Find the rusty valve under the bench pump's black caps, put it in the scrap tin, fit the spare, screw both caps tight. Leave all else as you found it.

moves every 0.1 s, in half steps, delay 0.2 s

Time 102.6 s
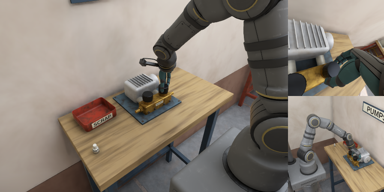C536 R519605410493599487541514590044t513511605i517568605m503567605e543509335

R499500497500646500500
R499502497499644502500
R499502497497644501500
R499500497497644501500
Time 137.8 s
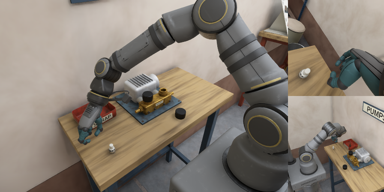C536 R458611347497600496443495418011t514523590i514556592m505536562e539526360

R558498499
R551500499498496499500
R541500500
R525500500
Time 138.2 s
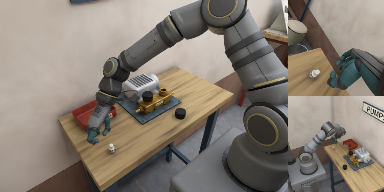C536 R466611347496600496444494417011t514523590i514556592m505536562e544523360

R512498500500498500500
hold
hold
hold
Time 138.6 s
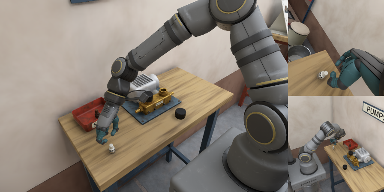C536 R471611347497600495445494417011t514523590i514556592m505536562e547521360

R501514503
R502530501
R502542501
R500544500
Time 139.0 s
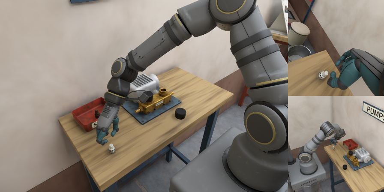C536 R471612347497600495446494416011t514523590i514556592m505536562e547521360

R500540500
R500534500
R502520501
hold
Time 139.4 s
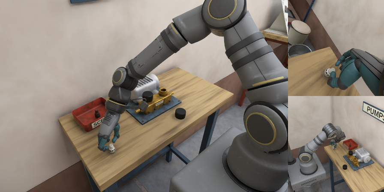C536 R471619346497600495446494416011t514523590i514556592m505536562e545525363

hold
R500500500
hold
Rt501502500i501496499
Rt501504500i501494500
hold
Rt500503500i500495500
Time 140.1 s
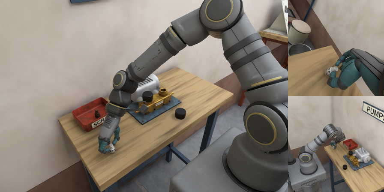C536 R471621346497600496446494416010t514524590i515555592m505536562e544526364

Rt500502500i500495500
Rt500502500i501494500
Rt500501499i501496498
Rt501508495i502491493m500500498
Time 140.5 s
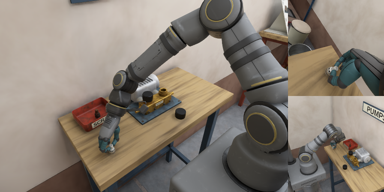C536 R471621346497600495446494416003t515527591i515549592m505536562e544526364

Rt502515491i503486489m500500497
Rt502517490i503486489
Rt502518490i503484489m500500497
Ri504484489m500500497
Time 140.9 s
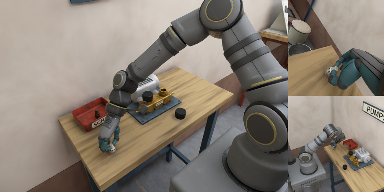C536 R471621346497600496446494416002t515527590i516547591m505537561e544526364

Rt502518490
Rm500500497
hold
hold
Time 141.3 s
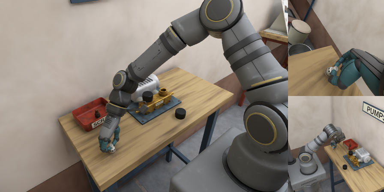C536 R471621346497600495446494416002t515528590i515547592m506537557e544526364

R501484503m500500498
R501466503
R501440503
R502420501m500501499
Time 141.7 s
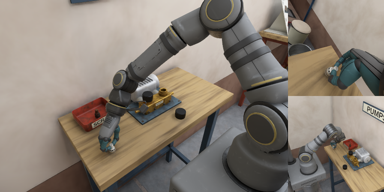C536 R471620346497600495446494416002t515528590i515547592m506537554e545526364

R505398507
R513390517498500499500
R532404544
R553432572
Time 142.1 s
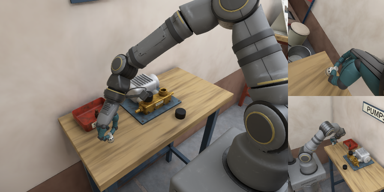C536 R471606347497600496446495416002t515528590i515547592m506538553e548520359

R568464594
R577484604500502500500
R580496606
R581500608
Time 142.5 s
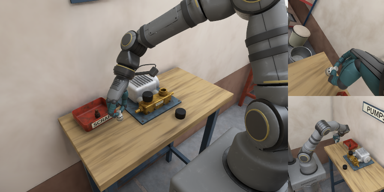C536 R480595359497600495445494416002t515528590i515547592m506538553e556514355

R579500607
R579500607
R580500606
R580500606
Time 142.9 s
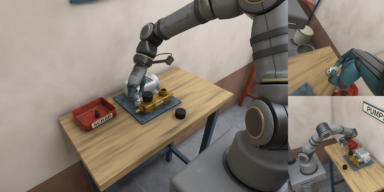C536 R494595377497600495445494417002t515528590i515547592m506538553e562516359

R578500602
R572502596
R563502587
R556504576501502498500
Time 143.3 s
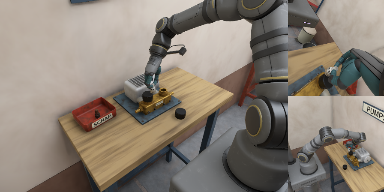C536 R507595396497600495445494417002t515528590i515547592m506538553e566520364

R542516559
R530530540
R515536522
R507532508
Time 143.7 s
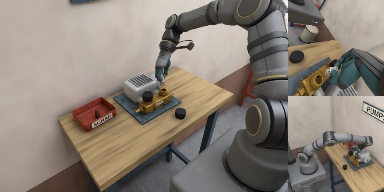C536 R517596408497600495444494417002t515528590i515547592m506538553e568526370

R502520501
hold
R500502500
hold
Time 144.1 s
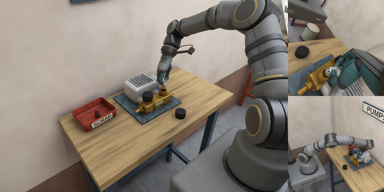C536 R518601410497600495444495417002t515528590i515547592m506538553e568529372

hold
R500502500
R499504502501500503500
R499508502502500504500
R499508502
R500508500
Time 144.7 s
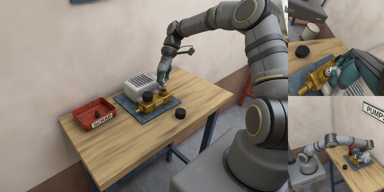C536 R518602410497600496444494417002t515528590i515547592m506538553e568529372

R500508500
R500510500
R500512500
R500514500
